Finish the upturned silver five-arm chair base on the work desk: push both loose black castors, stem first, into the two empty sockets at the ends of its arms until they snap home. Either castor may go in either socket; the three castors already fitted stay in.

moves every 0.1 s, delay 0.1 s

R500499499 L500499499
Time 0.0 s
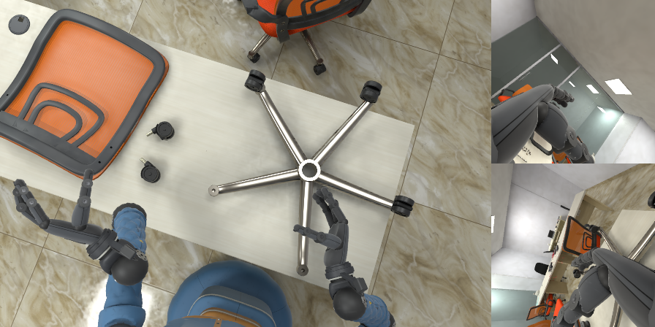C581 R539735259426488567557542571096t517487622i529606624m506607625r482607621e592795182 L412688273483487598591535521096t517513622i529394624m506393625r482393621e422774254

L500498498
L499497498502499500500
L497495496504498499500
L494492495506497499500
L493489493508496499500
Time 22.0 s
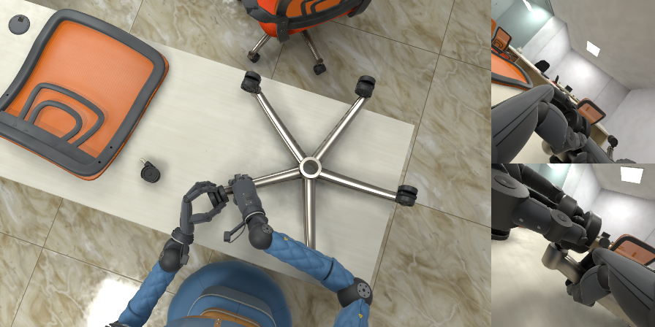C581 R492814282473592529488467594000t516542621i524550624m506547622r487547619e574784203 L480787272588506547544526414037t518484624i525434624m506427625r486432621e406820170

L502515497502500503500
R500482500 L501515496502500501500
L499515498498499499500
L498513501495499499500
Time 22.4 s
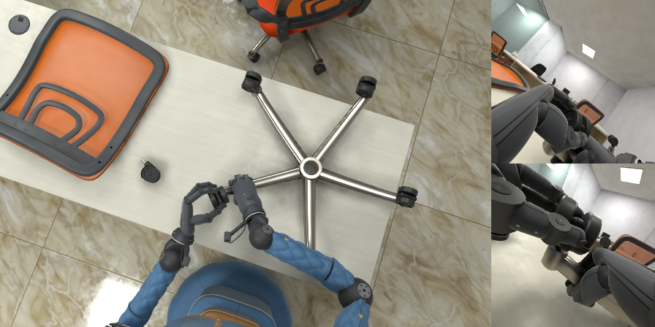C581 R492814281473592530488466593000t516541621i524549624m506546622r487547619e574785203 L480787271588505547543532416037t520483624i525433625m506426626r486432621e408820168

R501483500 L499512501495500499500
hold
hold
R501487500 L500507501495499501500
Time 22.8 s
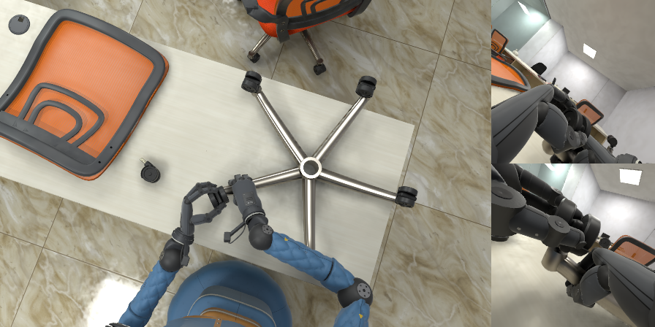C581 R491813281473591530488466593000t516540621i524549623m506546622r487547619e574785203 L480787271588504546543530415037t519483624i525433625m506426626r485432621e408820168

R501490500 L500501501494499501500e494500510
R501493500 L501497501495499501500
R502497499 L501494500496500501500
R502500499 L500494498499500499500
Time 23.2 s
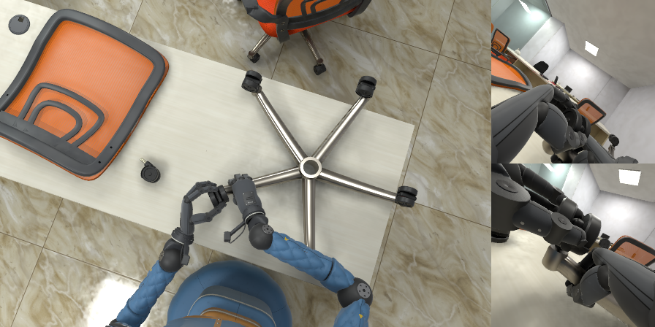C581 R491813282472591531488465593000t516541621i524549623m506546622r487547619e574785203 L480786272588507547544528414037t518483624i525433624m506426626r485431621e406820171

R501503499e501496502 L499495496502500498500
L499496495504500498500
L500496496504500499500
R503504499 L501497496503500501500t506461488m500516495
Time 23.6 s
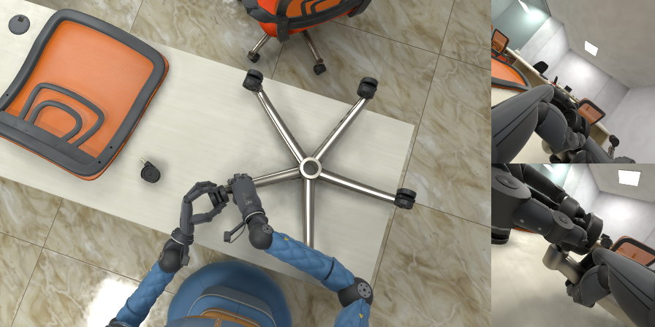C581 R491812282472591531488465593000t516541621i524549624m506546622r487547619e574784203 L480785271588506547543529415037t516483624i525434624m506426626r485431621e406820171

L501497497503500502500
L501497498501499500500
L500497499499499498500
L500496498499500498500
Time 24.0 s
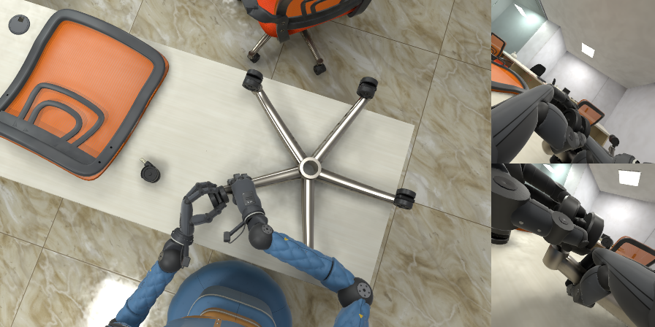C581 R491812282472591531488465593000t516541621i524550624m506546622r487547619e574784203 L480785271588507547543532415037t517483624i525434624m506426626r485431621e406820171

hold
hold
R503505499t502515494i499490496m500498498 L501501498t503479496i499510497m500508498r500502500
R504507499t500499500i500499500m500499500 L501504497t500499500i500501500m500501500r500501500
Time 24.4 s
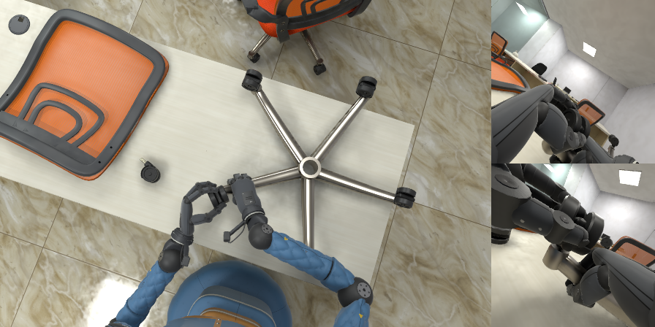C581 R491812282472591531488465593000t516542621i524550624m506546622r487547619e574784203 L480785271588507547543531415037t517483624i525434624m506426626r485431621e405820171

R504507499i500501500m500501500r500501500 L501506497t500501500i500499500m500499500r500499500
R504507499t500499500i500501500m500502500r500502500 L501507498t500501500i500499500m500499500r500498500
R503506499i500502500m500503500r500503500 L502506499t500501500i500498500m500498500r500498500
R503504499t499499499i500502499m500503500r500504500 L502504499t500502500i500498500m500498500r500497500
